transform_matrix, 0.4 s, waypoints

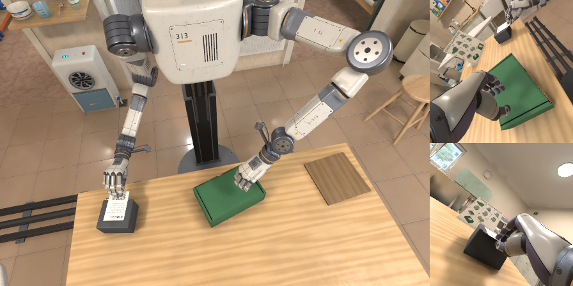R 356 -391 879, 81 -16 -57, 56 -11 82, 2, tips 15 39 124, 21 55 125, 4 56 125, -13 53 122, -27 52 109. L 425 103 933, 0 0 -100, -28 96 0, 36, tips 15 -21 124, 21 -73 125, 4 -73 126, -13 -73 122, -28 -75 109. Base. Camera 804 -64 1762, -56 8 -82, 19 98 -4
right matrix: 0.190 0.558 0.808 0.356 0.982 -0.109 -0.156 -0.391 0.001 0.823 -0.568 0.879; gripper: 0.002; thumb: 0.015 0.039 0.124; index: 0.021 0.055 0.125; middle: 0.004 0.056 0.125; ring: -0.013 0.053 0.122; little: -0.027 0.052 0.109
left matrix: -0.961 -0.277 0.004 0.425 -0.277 0.961 -0.003 0.103 -0.003 -0.004 -1.000 0.933; gripper: 0.036; thumb: 0.015 -0.021 0.124; index: 0.021 -0.073 0.125; middle: 0.004 -0.073 0.126; ring: -0.013 -0.073 0.122; little: -0.028 -0.075 0.109
base: 0.000 0.000 0.000

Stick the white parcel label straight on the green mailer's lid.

right matrix: 0.189 0.561 0.806 0.357 0.982 -0.112 -0.153 -0.391 0.004 0.820 -0.572 0.877; gripper: 0.000; thumb: 0.016 0.049 0.121; index: 0.021 0.050 0.123; middle: 0.004 0.053 0.124; ring: -0.012 0.051 0.121; little: -0.027 0.053 0.109
left gripper: 0.037; index: 0.021 -0.073 0.126; little: -0.028 -0.076 0.109
